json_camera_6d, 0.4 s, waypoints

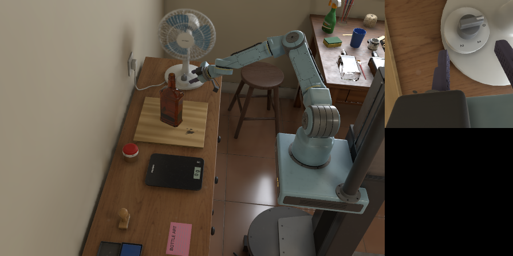R -2 -229 2011, -76 26 60, 19 -79 58, 56. Camera 2061, 5 -73 -68
{"arm": {"position": [-0.002, -0.229, 2.011], "rotation": [-0.629, -0.550, -0.550, 0.185, -0.792, 0.581], "gripper": 0.056}}

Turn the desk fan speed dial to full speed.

{"arm": {"position": [-0.034, -0.237, 2.026], "rotation": [-0.629, -0.550, -0.549, 0.185, -0.793, 0.581], "gripper": 0.045}}
